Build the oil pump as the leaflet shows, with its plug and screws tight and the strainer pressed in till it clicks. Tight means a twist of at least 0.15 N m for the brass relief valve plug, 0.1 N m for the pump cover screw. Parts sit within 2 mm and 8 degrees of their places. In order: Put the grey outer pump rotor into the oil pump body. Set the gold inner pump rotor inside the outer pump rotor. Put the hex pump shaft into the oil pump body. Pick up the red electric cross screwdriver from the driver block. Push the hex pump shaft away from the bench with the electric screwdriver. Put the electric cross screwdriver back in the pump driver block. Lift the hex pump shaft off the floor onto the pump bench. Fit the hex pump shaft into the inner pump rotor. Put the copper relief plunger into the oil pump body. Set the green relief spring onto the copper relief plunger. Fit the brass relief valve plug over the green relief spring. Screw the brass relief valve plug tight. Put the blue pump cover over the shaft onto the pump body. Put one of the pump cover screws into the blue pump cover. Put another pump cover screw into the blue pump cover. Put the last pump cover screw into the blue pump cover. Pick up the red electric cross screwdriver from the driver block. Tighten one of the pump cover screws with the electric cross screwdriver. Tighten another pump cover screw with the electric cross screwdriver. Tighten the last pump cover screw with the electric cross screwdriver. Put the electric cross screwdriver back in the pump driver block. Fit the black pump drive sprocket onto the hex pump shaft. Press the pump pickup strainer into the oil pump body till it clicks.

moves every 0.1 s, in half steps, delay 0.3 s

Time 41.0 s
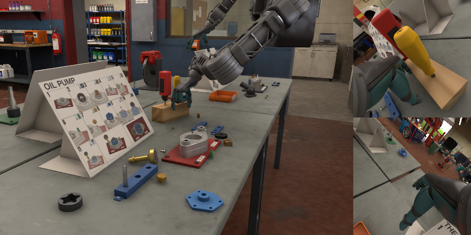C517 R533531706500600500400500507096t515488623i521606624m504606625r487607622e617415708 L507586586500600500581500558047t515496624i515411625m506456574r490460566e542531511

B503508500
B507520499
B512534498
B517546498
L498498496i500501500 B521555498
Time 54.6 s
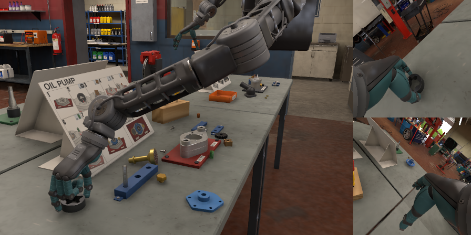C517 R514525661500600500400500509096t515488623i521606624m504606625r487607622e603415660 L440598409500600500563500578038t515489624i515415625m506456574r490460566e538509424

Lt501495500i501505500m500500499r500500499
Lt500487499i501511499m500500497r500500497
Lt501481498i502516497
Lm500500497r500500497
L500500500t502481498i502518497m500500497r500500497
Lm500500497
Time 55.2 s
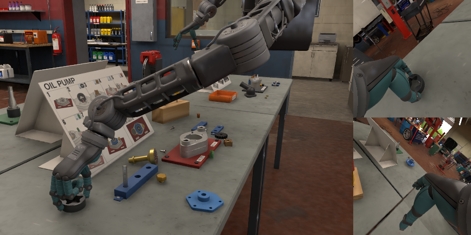C517 R514525661500600500400500509096t515488623i521606624m504606625r487607622e603415660 L440598409500600500563500578034t515488624i515421626m506456573r490460565e538509424

Lm500500497r500500497
Lm500500497r500499497
hold
Lm500500497r500499497
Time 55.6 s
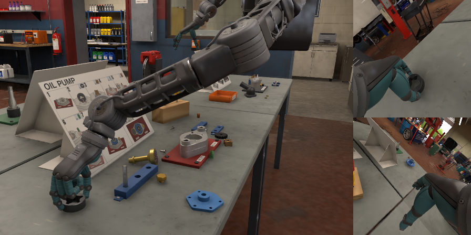C517 R514525661500600500400500509096t515488623i521606624m504606625r487607622e603415660 L440598409500600500563500578033t515487624i515422625m506456569r490460561e538509424

hold
L498500498m500500497r500499498
hold
hold
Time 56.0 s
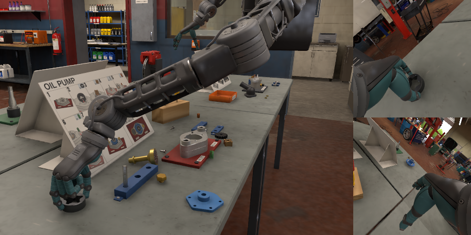C517 R514525661500600500400500509096t515488623i521606624m504606625r487607622e603415660 L440598409500600500563500578033t515487624i515422625m506456566r490458558e538509424

L500500500i501518497m500499499r500499500
hold
L500496500
L500472500
L500442500
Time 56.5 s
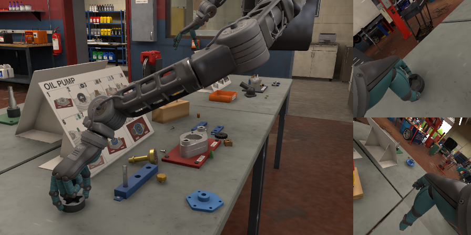C517 R514525661500600500400500509096t515488623i521606624m504606625r487607622e603415660 L440598408500600500563500578033t515487625i515422625m506456563r490457556e538509424

L498422498
L500426498
L500452500
hold
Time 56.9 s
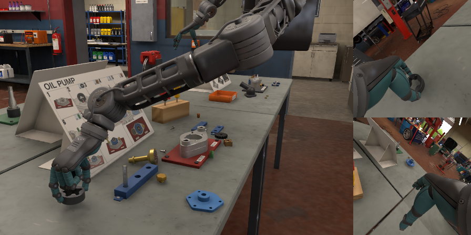C517 R514525661500600500400500509096t515488623i521606624m504606625r487607622e603415660 L440591409500600500563501578033t516487625i515422625m506455563r490457556e539506422

L500498502
hold
hold
B499497500
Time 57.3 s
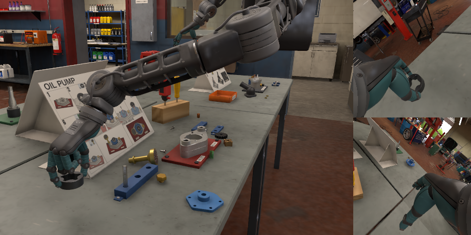C517 R514525661500600500400500509096t515488623i521606624m504606625r487607622e603415660 L440583408500600500563501578033t516487625i515422625m506455563r490457556e542502419

B495489500
B491476500
B487462501
B483451501
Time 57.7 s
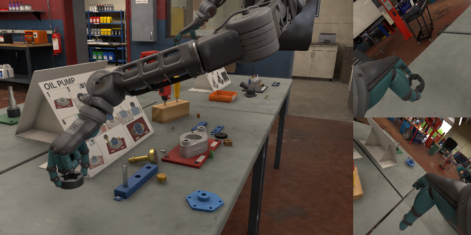C517 R514525662500600500400500509096t515488623i521606624m504606625r487607622e603415660 L440582409500600500563501578033t516487625i515422625m506455563r490457556e542502420

B479443501
Lt500481497 B478438501
B477436501
B477438501
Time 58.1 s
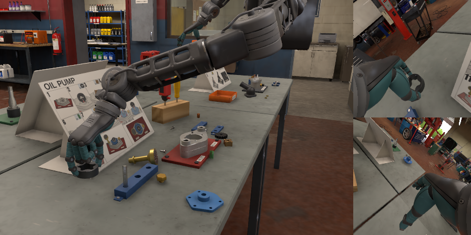C517 R521525677500600500400500509096t515488623i521606624m504606625r487607622e609415673 L447583424500600500563500578033t516487625i515422625m506455563r490457556e548502432

B479442500
B482449501
B485459501
B489470501
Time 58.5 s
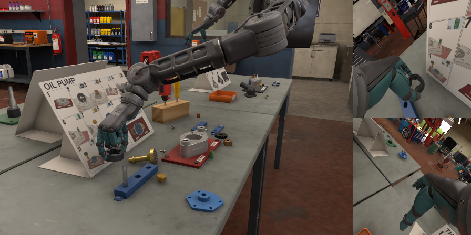C517 R530525698500600500400500509096t515488623i521606624m504606625r487607622e620415697 L457583446500600500563500578033t515487625i515422625m506455563r490457556e559502456

B494484500
hold
hold
L498496494
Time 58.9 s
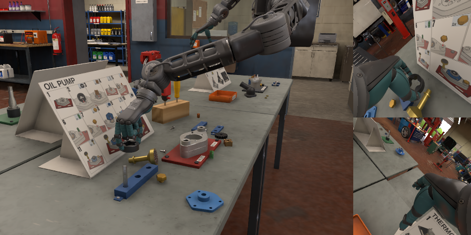C517 R539525717500600500400500508096t515488623i521606624m504606625r487607622e627415714 L466583463500600500563500578033t515487625i515422625m506455563r490457556e567502473

hold
hold
hold
hold
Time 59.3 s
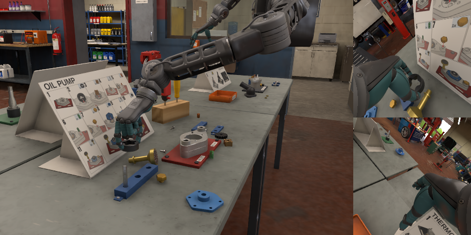C517 R538525716500600500400500508096t515488623i521606624m504606625r487607622e628415715 L466583463500600500563501578033t515487625i515422625m506455563r490457556e568502474

L502480500
L506462504504498498500
L528460514514496488500
L552476528528492480500
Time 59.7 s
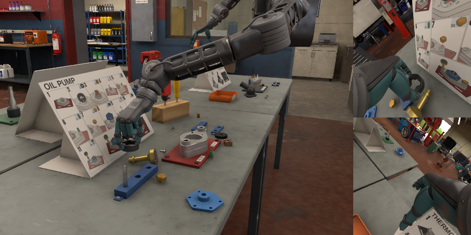C517 R538525716500600500400500509096t515488623i521606624m504606625r487607622e628415715 L466583463500600500563500578033t515487625i515422625m506455563r490457556e568502475

L574490540538490472500
L584498544540488470500
L588498548534486476500
L592500550522486486500
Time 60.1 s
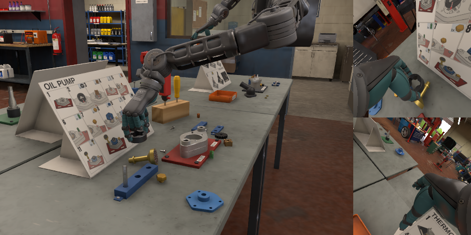C517 R538525716500600500400500509096t515488623i521606624m504606625r487607622e628415715 L474577468508599512559485579033t515487624i515422625m506455562r490457556e571498472

L596498554504486498500
L596498558486486508500
L598498562468488516500
L596498562460488520500
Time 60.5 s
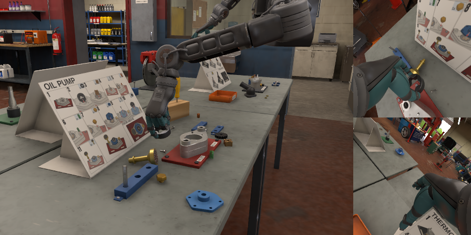C517 R539525716500600500400500508096t515488623i521606624m504606625r487607622e628415715 L492576478519593532548463579033t515486624i515421625m506455562r490457556e579493467

L582502554462490520500
L560506540468490516500
L534514524480494508500
L514518512
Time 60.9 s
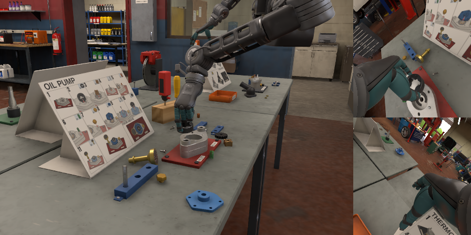C517 R539525716500600500400500509096t515488623i521606624m504606625r487607622e628415715 L511576489506599512544487589033t515486624i515422625m506455562r490457556e590485464

L504518502
L500514498500500500500
L500508500
L500504500
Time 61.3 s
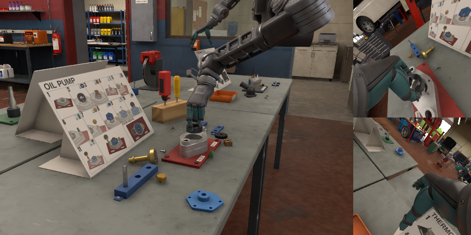C517 R539525716500600500400500509096t515488623i521606624m504606625r487607622e628415715 L517579493500600500541500591033t515486624i515422625m506455562r490457556e589487464

hold
hold
hold
hold
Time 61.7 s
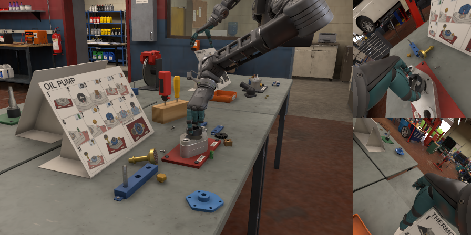C517 R539525716500600500400500509096t515488623i521606624m504606625r487607622e628415715 L517581493500600500541500591033t515486624i515422625m506455562r490457556e589489464

hold
L498498498
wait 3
L500502500
L500506500
L500510500
L500510500
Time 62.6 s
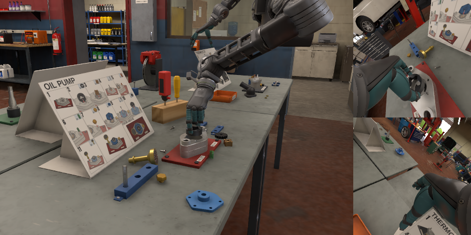C517 R539525716500600500400500509096t515488623i521606624m504606625r487607622e628415715 L517581493500600500541500591033t515486624i515422625m506455562r490457556e589489464

L500510500
L500510500
L498510500
L498508500
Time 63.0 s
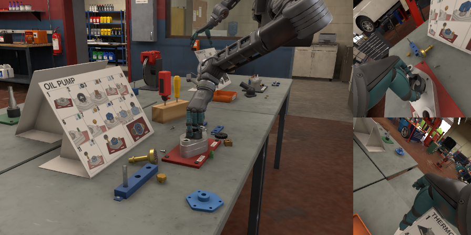C517 R539525716500600500400500509096t515488623i521606624m504606625r487607622e628415715 L517583493500600500541500591033t515486624i515422625m506455562r490457556e588489464

L500506500
hold
hold
hold
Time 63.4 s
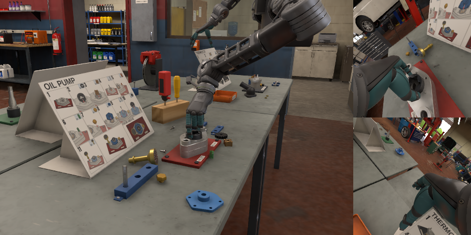C517 R539525716500600500400500509096t515488623i521606624m504606625r487607622e628415715 L516585493500600500541500591033t515486624i515422625m506455562r490457556e588491465

L500500500t500491499i501509499
Lt500501500i500501500
Lt500502500i500498500
L500500500t500504500i500496500
Lt500507500i500492500m500501503r500501502
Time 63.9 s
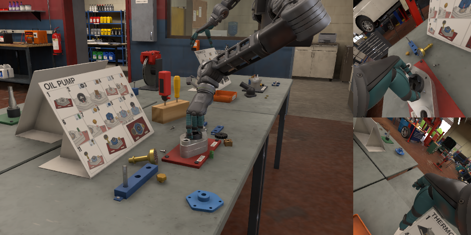C517 R539525716500600500400500509096t515488623i521606624m504606625r487607622e628415715 L517585493500600500541500591034t515487624i515421625m506455562r490457556e588491465

Lt500506500m500501507r500502506
Lt500503500m500502507r500503507
Lm500501507r500502506
Lm500500505r500501504
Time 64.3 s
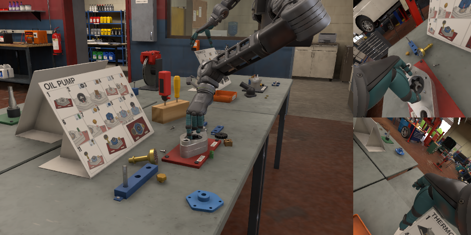C517 R539525716500600500400500509096t515488623i521606624m504606625r487607622e628415715 L516585493500600500541500591042t514493625i514415625m506456564r490457557e587491465

Lr500500503
Li501500500m500499502
hold
hold
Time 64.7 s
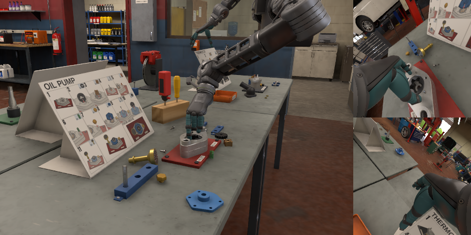C517 R538525716500600500400500509096t515488623i521606624m504606625r487607622e628415715 L516585493500600500541500591044t515494624i514412625m506457573r490460565e587491465

L500480500
L504458502500498500500
L518450512500490500500
L540460526500482500500t501495500i500506500
L566478544500472500500t501489500i500512500
L584492554500462500500t500489500i499512500
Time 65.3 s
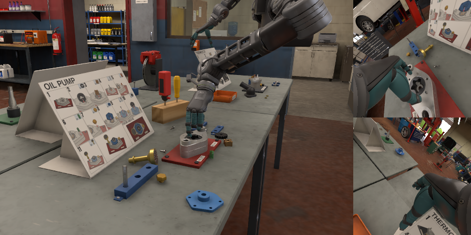C517 R538525716500600500400500509096t515488623i521606624m504606625r487607622e628415715 L517581493500600500541500591045t515494624i515412625m506456574r490460566e588489464

L592500560500458498500t500490500i500506500
L590502560500458498500t500497500i500505500
L586506556500460500500t500498500
L580514550502464500500t500497500e484530510
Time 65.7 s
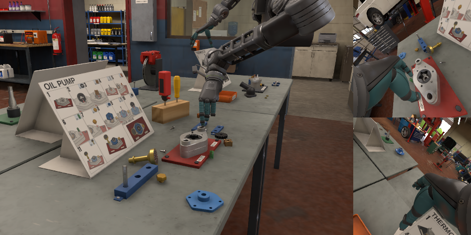C517 R539525716500600500400500509096t515488623i521606624m504606625r487607622e628415715 L528576500499600500524501597031t515485625i515423625m506456574r490460566e589488464

L556530536502474498500t500496499i500505499e484532510
L528544518500486498500t500498500i500501500e484534512
L508546506t500495499i500506499r500500499e488530510
L502536502t500501500i500499500r500500501
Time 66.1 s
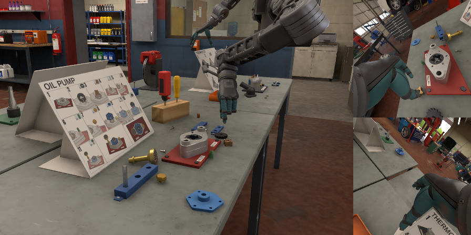C517 R539525716500600500400500508096t515488623i521606624m504606625r487607622e628415715 L546577511499600500496500600024t515481625i515427625m506456574r490460566e587494465

L500520500t500501500r500500501
L500508500
hold
Lr500500499
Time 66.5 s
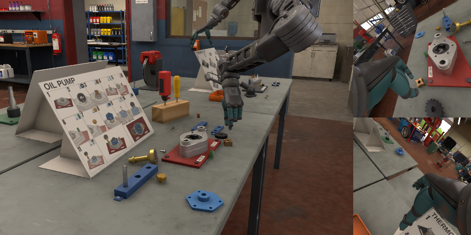C517 R539525716500600500400500509096t515488623i521606624m504606625r487607622e628414715 L549585514500600500490500600018t515477624i515431625m506456574r490460566e584499467

hold
L500504494500502500500
L500512486500506500500
L500522476500508500500
L498532472500510500500
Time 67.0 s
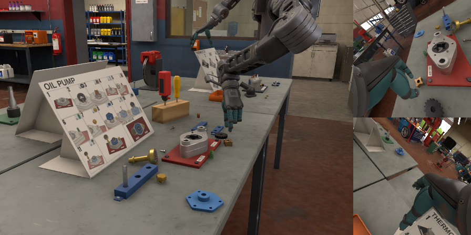C517 R539525716500600500400500509096t515488623i521606624m504606625r487607622e628414715 L549586514500600500490500600021t515479624i516428625m506456574r490460566e584500467

L498536478500508500500
L498536488500506500500
L500530498
L500522500
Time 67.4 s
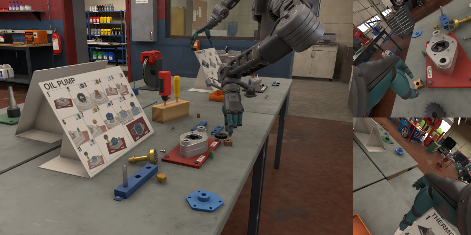C517 R539525716500600500400500509096t515488623i521606624m504606625r487607622e628414715 L549590510500600500495500600021t515479624i516428625m506456574r490460566e586499467

L500514502
hold
hold
hold
